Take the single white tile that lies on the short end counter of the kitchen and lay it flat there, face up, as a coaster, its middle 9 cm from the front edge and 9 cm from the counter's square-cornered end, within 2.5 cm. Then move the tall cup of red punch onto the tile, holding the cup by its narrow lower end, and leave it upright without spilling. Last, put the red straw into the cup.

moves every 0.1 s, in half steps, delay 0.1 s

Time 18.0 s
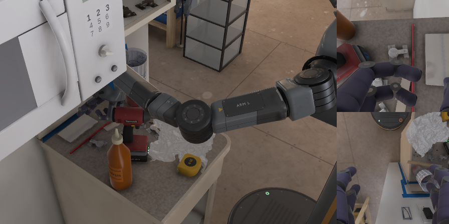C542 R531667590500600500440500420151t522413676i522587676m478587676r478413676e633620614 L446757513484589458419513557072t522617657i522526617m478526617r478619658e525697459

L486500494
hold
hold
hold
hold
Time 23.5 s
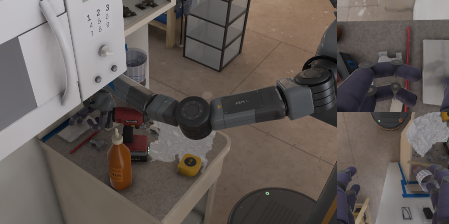C542 R531667590500600500440500420151t522413676i522587676m478587676r478413676e633620614 L439766510484589458419512557072t522617657i522526617m478526617r478619658e525698463

L510500502
L510500502r500499502
L514500502r500498502
L516500502r500497503
L516500502r500499500
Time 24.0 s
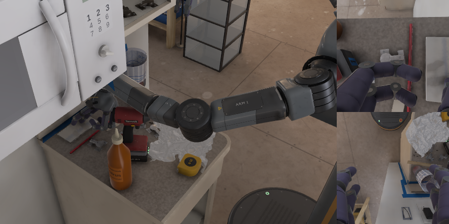C542 R531667590500600500440500420151t522413676i522587676m478587676r478413676e633620614 L442766511483589458419511557072t522617657i522526617m478526617r478620658e525698461

L514500500r500502498
L512500502r500504495
L510500502r500501498
L508500502
L506498500r500498502
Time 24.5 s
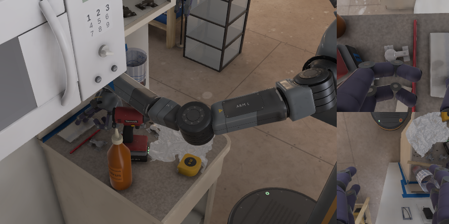C542 R531667590500600500440500420151t522413676i522587676m478587676r478413676e633620614 L445766511483589458419512557072t522617657i522526617m478526617r478621655e526699459

L504488500r500498502
L502476500
L500468500
L500468500
L500480500
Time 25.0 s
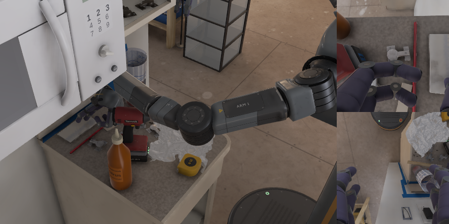C542 R531667590500600500440500420151t522413676i522587676m478587676r478413676e633620614 L446762511483589458419512557072t522617657i522526617m478526617r478619657e526697458

hold
hold
hold
hold
L490498498
L480500498
